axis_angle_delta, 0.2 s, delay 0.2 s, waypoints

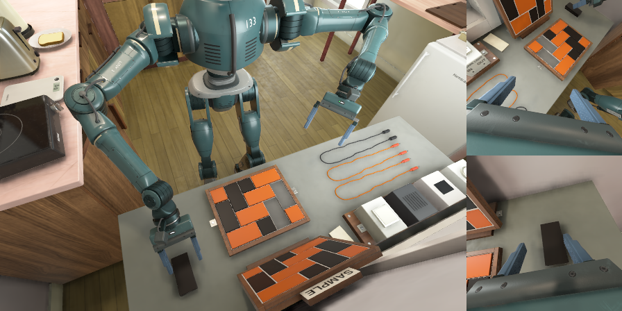R 667 -271 60, 69 13 -71, 18 -98 0, 74. L 421 238 189, 40 -50 -77, -78 -62 0, 110. Base. Camera 807 -175 739, -55 15 -82, 25 97 1

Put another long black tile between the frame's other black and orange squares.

right position: 0.9 -1.0 -0.5; rotation: -0.10 -0.89 0.44 0.1
left position: -0.1 0.0 0.0; rotation: 0.28 -0.50 -0.82 0.4; gripper: 11.0
base: 0.0 0.0 0.0
